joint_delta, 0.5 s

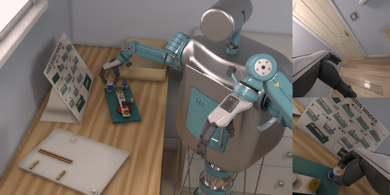R joints -41 23 75 87 65 -57 -20, 52 -709 71, 4 3 -100, 67 -74 0, 33, tips 14 23 124, 24 70 125, 6 70 125. L joints 107 56 -51 116 84 -111 54, 426 266 504, 0 0 -100, -100 0 0, 96, tips 15 12 123, 21 -106 124, 4 -106 125. Torso joints 343. Base. Camera 1133 766 1188, -56 -62 -55, -76 65 5

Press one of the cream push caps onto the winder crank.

R523490439696358439720496t501504500i500499500m500499500
